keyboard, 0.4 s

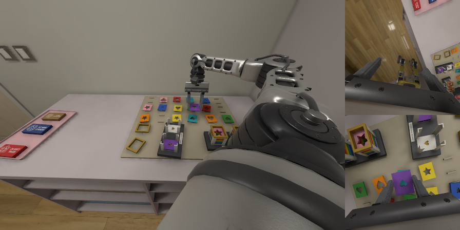R 115 348 490, -2 95 -31, -100 1 8, 50. L -470 -25 41, 0 100 0, 64 0 77, 110. Base. Head -50 40. Camera 1315, 0 64 76, 100 0 0

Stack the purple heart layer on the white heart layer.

R> a54 r10 s50 q45 x3
